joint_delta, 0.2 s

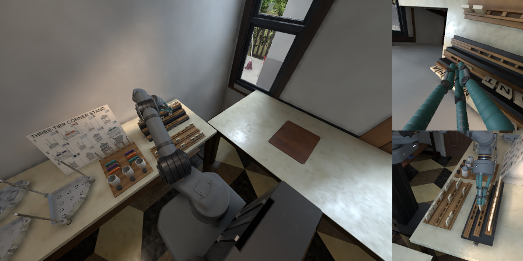R joints -15 26 72 42 -64 72 -68, 732 -245 138, 6 -63 -77, -82 41 -40, 11. Torso joints 774. Base. Camera -1 117 824, 49 -42 -76, -65 -76 0

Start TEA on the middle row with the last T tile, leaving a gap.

R522473524468501502498497 B500500500
